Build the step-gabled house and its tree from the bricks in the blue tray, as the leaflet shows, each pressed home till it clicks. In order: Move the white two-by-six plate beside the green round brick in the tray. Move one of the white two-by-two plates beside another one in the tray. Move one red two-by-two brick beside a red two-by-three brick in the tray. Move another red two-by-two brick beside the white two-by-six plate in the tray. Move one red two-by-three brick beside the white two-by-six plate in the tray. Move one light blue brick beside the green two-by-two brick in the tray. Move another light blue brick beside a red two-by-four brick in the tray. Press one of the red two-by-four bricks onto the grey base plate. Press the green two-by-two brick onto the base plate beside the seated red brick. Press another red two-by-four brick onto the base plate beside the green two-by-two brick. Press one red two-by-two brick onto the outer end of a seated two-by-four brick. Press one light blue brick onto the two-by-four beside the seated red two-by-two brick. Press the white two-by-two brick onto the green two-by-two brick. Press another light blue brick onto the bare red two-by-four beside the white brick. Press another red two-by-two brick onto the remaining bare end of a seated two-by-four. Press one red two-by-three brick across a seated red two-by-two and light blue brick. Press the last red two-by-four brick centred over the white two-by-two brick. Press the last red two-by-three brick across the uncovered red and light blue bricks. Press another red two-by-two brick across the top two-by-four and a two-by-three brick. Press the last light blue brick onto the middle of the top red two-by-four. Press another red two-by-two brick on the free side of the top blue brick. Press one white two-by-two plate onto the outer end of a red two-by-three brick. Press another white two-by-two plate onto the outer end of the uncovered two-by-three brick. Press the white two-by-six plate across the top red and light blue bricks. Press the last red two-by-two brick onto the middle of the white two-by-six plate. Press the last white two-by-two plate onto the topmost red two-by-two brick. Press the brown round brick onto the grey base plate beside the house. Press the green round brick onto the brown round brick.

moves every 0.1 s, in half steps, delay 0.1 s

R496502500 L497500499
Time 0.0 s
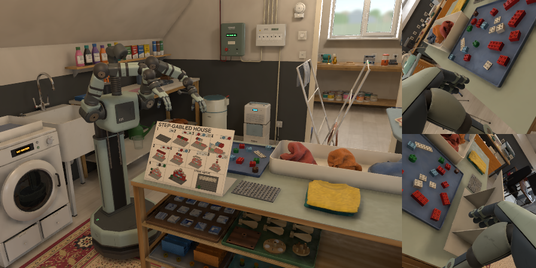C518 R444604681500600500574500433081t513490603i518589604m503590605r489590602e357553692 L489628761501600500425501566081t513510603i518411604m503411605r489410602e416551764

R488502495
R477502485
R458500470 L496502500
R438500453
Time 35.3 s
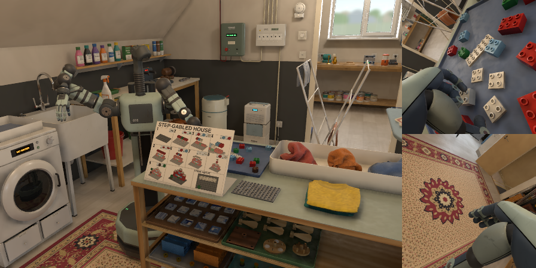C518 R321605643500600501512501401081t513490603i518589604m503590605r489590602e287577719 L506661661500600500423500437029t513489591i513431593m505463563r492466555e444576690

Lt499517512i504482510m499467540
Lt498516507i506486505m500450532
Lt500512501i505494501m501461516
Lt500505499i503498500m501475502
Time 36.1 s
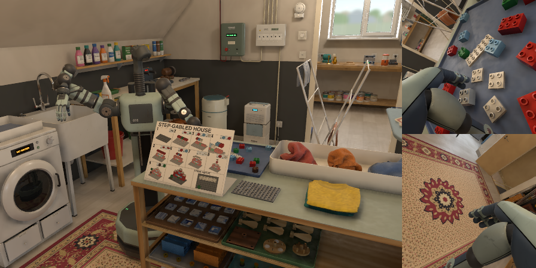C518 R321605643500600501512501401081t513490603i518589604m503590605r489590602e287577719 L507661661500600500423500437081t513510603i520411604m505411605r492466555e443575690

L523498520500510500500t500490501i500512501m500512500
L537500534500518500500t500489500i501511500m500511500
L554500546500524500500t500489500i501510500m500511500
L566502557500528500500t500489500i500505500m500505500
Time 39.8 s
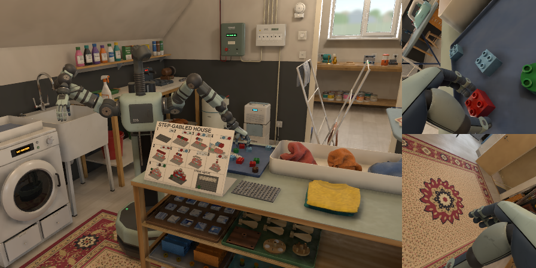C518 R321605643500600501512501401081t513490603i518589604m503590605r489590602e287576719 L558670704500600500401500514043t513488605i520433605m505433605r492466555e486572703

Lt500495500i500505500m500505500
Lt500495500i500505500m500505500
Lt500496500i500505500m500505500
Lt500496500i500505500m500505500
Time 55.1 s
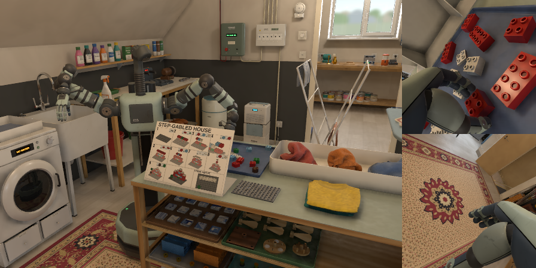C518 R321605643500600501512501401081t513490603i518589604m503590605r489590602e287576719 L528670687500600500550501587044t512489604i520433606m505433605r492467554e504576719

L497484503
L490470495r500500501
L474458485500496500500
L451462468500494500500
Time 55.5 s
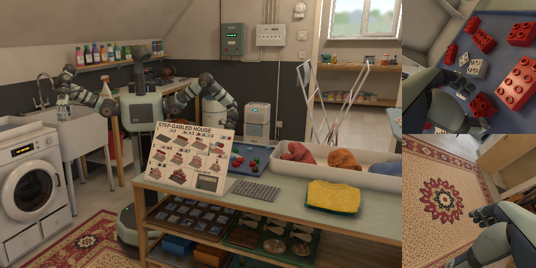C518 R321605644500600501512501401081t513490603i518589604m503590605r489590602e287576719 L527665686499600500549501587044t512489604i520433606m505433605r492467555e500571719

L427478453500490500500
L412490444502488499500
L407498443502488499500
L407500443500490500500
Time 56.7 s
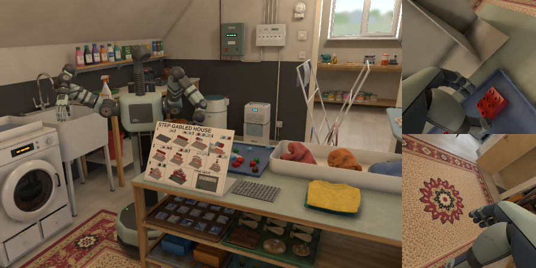C518 R321605643500600501512501401081t513490603i518589604m503590605r489590602e287576719 L480662655500600500531500595044t512489604i520433606m505433605r492467556e461563702

hold
hold
hold
hold
hold
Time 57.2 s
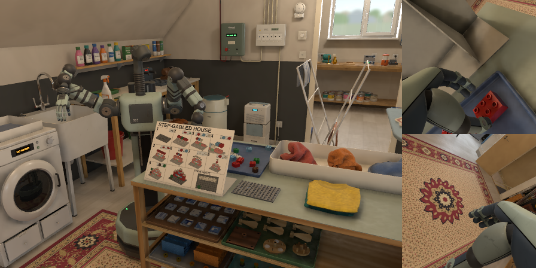C518 R321605643500600501512501401081t513490603i518589604m503590605r489590602e287576719 L480663655500600500530500595044t512489604i520433606m505433605r492467556e461563701

L501500502
hold
L501502502
L501502502
hold
L500502503
L500510503499500498500
L501520502
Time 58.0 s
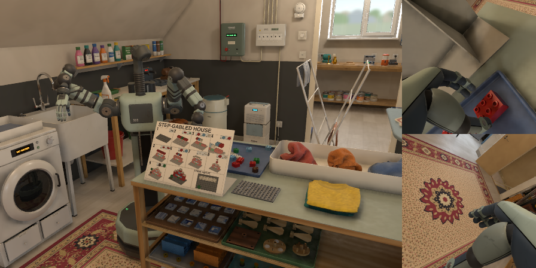C518 R321605643500600501512501401081t513490603i518589604m503590605r489590602e287576719 L480663655500600500530500595044t512489604i520433606m505433605r492467556e461563701

L501528502
L501532502
L500526503
L500518503
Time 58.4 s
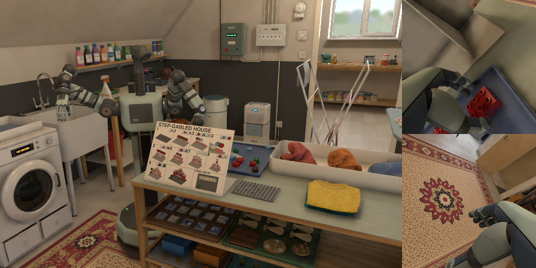C518 R321605643500600501512501401081t513490603i518589604m503590605r489590602e287576719 L480669655500600500531500595044t512489604i520433606m505433605r492467556e463567698

hold
hold
hold
Lt500496500i500504500m500503500
Lt500495500i500505500m500505500
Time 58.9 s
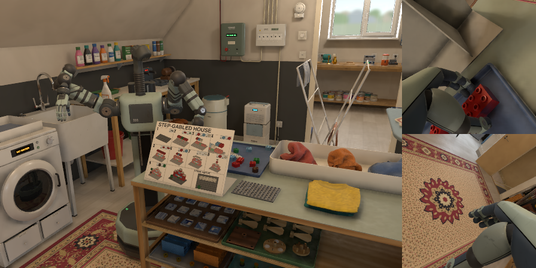C518 R321605643500600501512501401081t513490603i518589604m503590605r489590602e287576719 L480670655500600500530500595043t512488605i520433606m505433605r492467556e464567698

Lt500495500i500505500
Lt500495500i500506500m500505500
Lt500496500i500506500m500505500
Lt500496500i500506500
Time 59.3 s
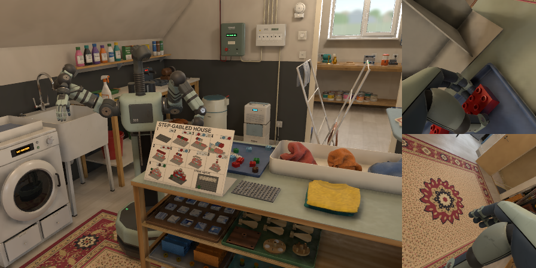C518 R321605643500600501512501401081t513490603i518589604m503590605r489590602e287576719 L480670655500600500530500595030t513483605i520440606m505439605r492467556e464567698

Lt500501500i500501500m500504500
Lm500502500
Lt501492498i499505498m500502499r500500499
Lt501484496i499509498m500504498r500500498
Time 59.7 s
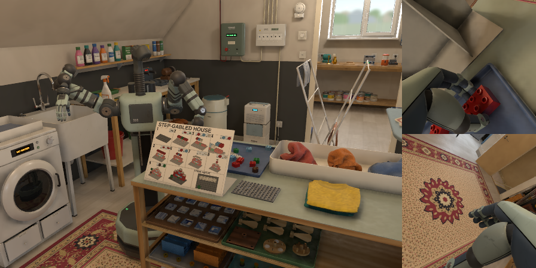C518 R321605643500600501512501401081t513490603i518589604m503590605r489590602e287576719 L480670655500600500530500595029t513484605i520442605m505442605r492467555e464567698

Lt502479494i499511497m500507497r500500497
Lt502481495
Lm500508498r500500498
Lr500500498
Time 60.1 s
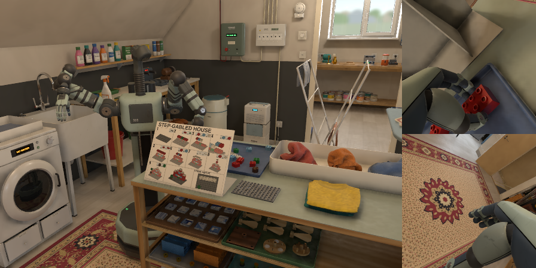C518 R321605643500600501512501401081t513490603i518589604m503590605r489590602e287576719 L480670655500600500530500595026t512481604i520442605m505442605r492467552e464567698

Lr500500498
hold
Lr500500498
L500496503
L500484503
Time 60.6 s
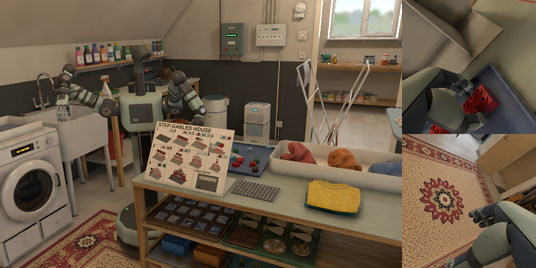C518 R321605643500600501512501401081t513490603i518589604m503590605r489590602e287576719 L480670655500600500530500595026t512481604i520442605m505442605r492466550e463567698

L508468503r500499498
L527452506
L553452512
L585466518
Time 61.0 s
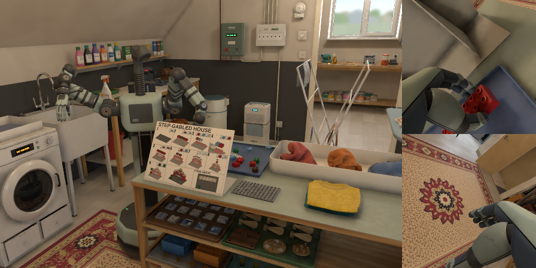C518 R321605643500600501512501401081t513490603i518589604m503590605r489590602e287576719 L486660656500600500530500595026t512481604i520442605m505442605r492466548e465562703

L603484521m500508497r500499499
L610496523500502500500
L610502523
L609502524
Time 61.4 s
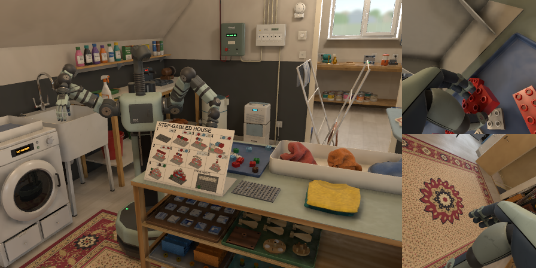C518 R321605643500600501512501401081t513490603i518589604m503590605r489590602e287576719 L509658660500600500531500595026t513481604i520442605m506442605r492465547e482565708

L609502524500502500500
L609502524
L609502524
L609502524
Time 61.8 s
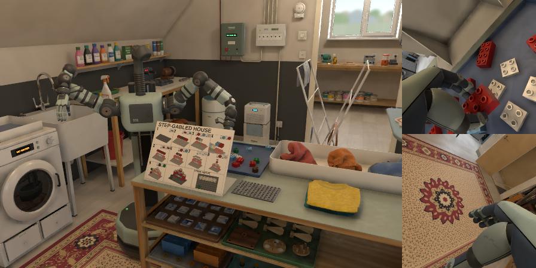C518 R321605643500600501512501401081t513490603i518589604m503590605r489590602e287576719 L533658665500600500532500595026t513481604i520442605m506442605r492465547e499573715

L608502523500502500500
L599502519
L587506517
L568514515
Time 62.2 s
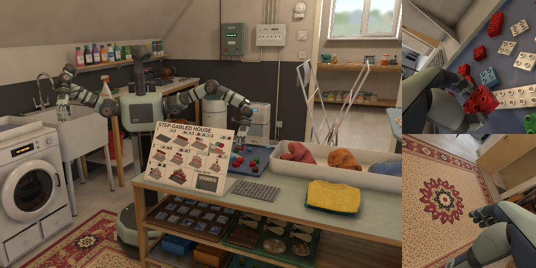C518 R321605644500600501512501401081t513490603i518589604m503590605r489590602e287576719 L555659670499600500533500594026t513481604i520442605m506442605r492465547e515589725

L546516510
L524518506
L507514502
hold
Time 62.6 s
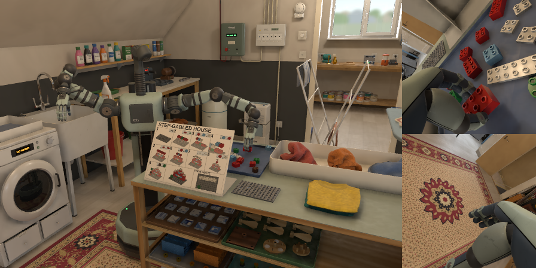C518 R321605643500600501512501401081t513490603i518589604m503590605r489590602e287577719 L562663671500600500533500595026t513481604i520442605m506442605r492465547e520598729

hold
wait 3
L496500501
hold
L496500501
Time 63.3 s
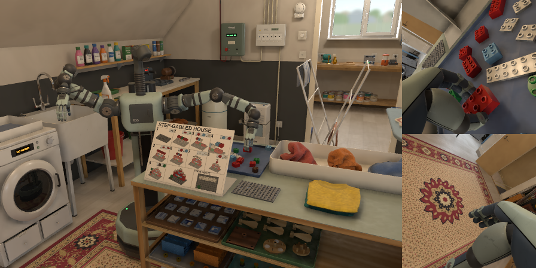C518 R321605643500600501512501401081t513490603i518589604m503590605r489590602e287577719 L562663671500600500533500595026t513481604i520442605m506442605r492465547e520598728

hold
Lt503482496m499508497r500499500
hold
L496508501500502500500
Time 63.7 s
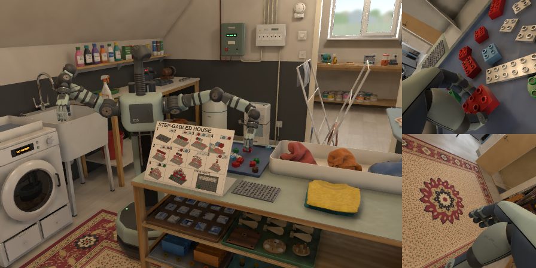C518 R321605643500600501512501401081t513490603i518589604m503590605r489590602e287576719 L562663671500600500533500595026t513481604i520442605m505442605r492464547e519598728

L496516501500502497500
L498524501
L498526501
L497524503
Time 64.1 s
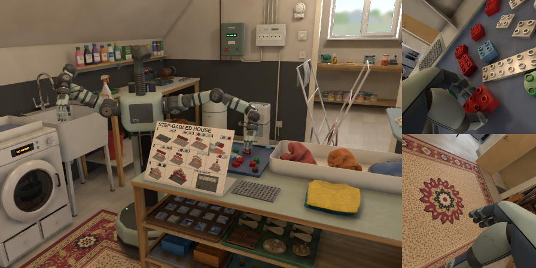C518 R321605643500600501512501401081t513490603i518589604m503590605r489590602e287577719 L561667671501600500533499594026t514481604i520442605m505442605r492464547e520600727

L498516501
hold
L497502503
hold
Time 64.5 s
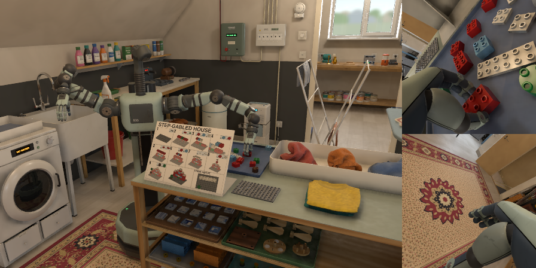C518 R321605643500600501512501401081t513490603i518589604m503590605r489590602e287577719 L561670671501600500533500594026t514481604i520442605m505442605r492464547e520601727

hold
Lt501486497i499508498m500506498
Lt500495499i500503499m500502499
Lt500501500i500499500m500499500
hold
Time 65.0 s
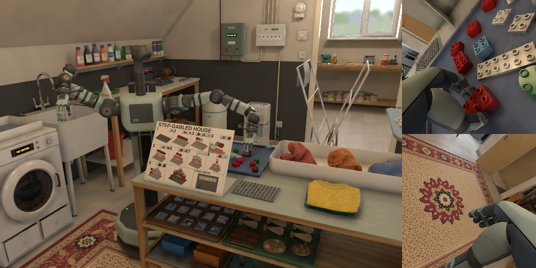C518 R321605643500600501512501401081t513490603i518589604m503590605r489590602e287577719 L561669671501600500533500594029t513483605i520441605m505441605r492464547e520600727

Li500499500m500499500
Lt500501500i500499500m500499500
Lt500503500i500497500m500497500
Lt500507500i500492500m500494500r500501502
Lt500505500m500493500r500501504
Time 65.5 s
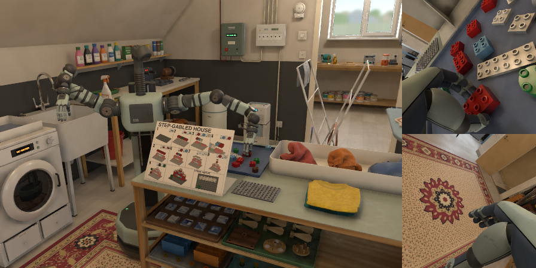C518 R321605643500600501512501401081t513490603i518589604m503590605r489590602e287577719 L561669671501600500533500594036t513486605i520438605m505438605r492464547e520600727

Lr500501504
Lr500501505
Lt499500500r500501504
L498498501r500501504
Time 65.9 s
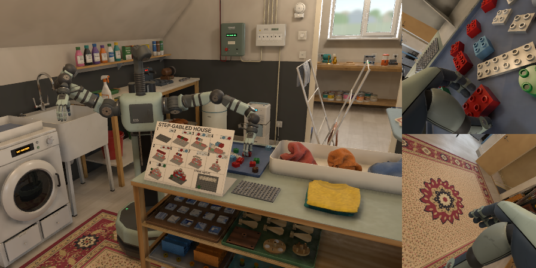C518 R321605643500600501512501401081t513490603i518589604m503590605r489590602e287577719 L561669671501600500533500594044t513489605i520433605m505433605r492466553e520600727

L498490501
L498480504
L502468514500496500500
L506462532500492500500
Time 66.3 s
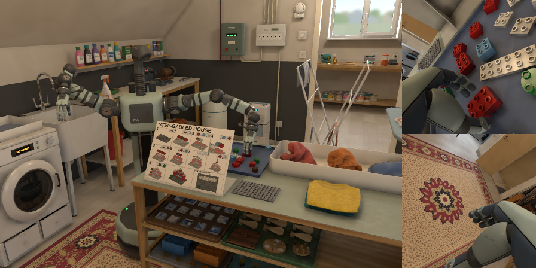C518 R321605643500600501512501401081t513490603i518589604m503590605r489590602e287577719 L562665672501600500532500595044t512489605i520433605m505433605r492466555e519598728

L512472553498488501500
L517488568500484503500
L517498562501486502500
L514502549500488500500
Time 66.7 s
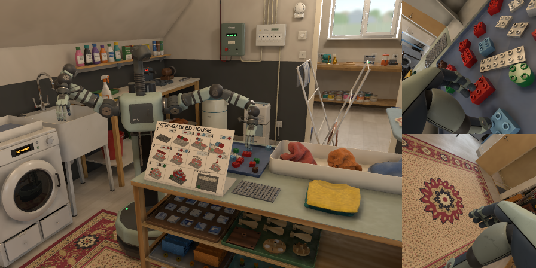C518 R321605644500600501512501401081t513490603i518589604m503590605r489590602e287577719 L566662685500600500522500598044t512489605i520433605m505433605r492466555e519592734

L506504532500492500500
L503506519500496500500
hold
L498504504
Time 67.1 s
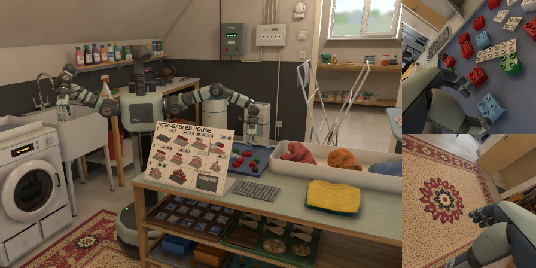C518 R321605643500600501512501401081t513490603i518589604m503590605r489590602e287576719 L567662689500600500519500598044t512489605i520433605m505433605r492466555e519591735

hold
hold
L496508498502498499500
L495516497
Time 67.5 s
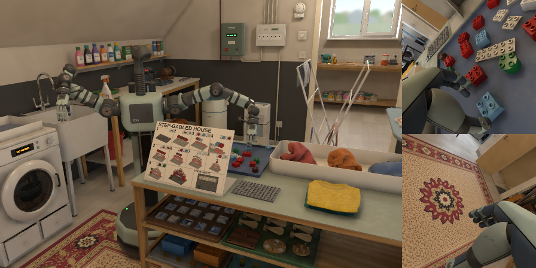C518 R321605644500600501512501401081t513490603i518589604m503590605r489590602e287576719 L567663689500600500518500598044t512489605i520433605m505433605r492466555e519591735

L495524497
L497530500
L498526501
L498516504
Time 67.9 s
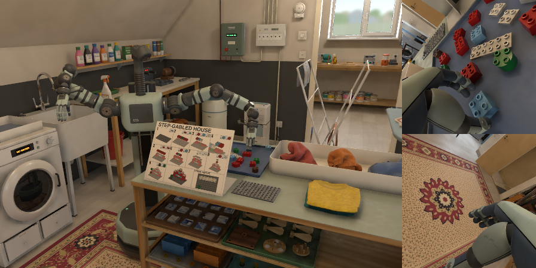C518 R321605643500600501512501401081t513490603i518589604m503590605r489590602e287576719 L567669688500600501518499598044t512489605i520433605m505433605r492466555e520594733

L497506503
hold
hold
hold
Lt500498500i499502500m500501500
